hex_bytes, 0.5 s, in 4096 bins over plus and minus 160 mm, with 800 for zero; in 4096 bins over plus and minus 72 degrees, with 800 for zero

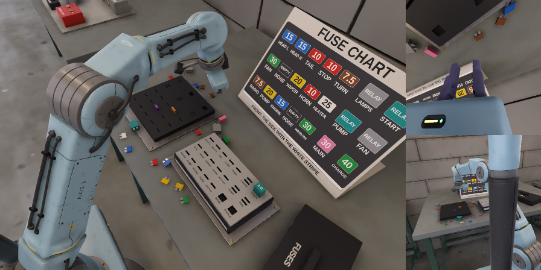R 45 507 617, 17 96 22, -29 -16 94, 26. Base. Camera 585, 1 78 63, 100 -2 0

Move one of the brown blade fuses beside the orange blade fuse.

86A97FA4089C7F46C5A43800800800
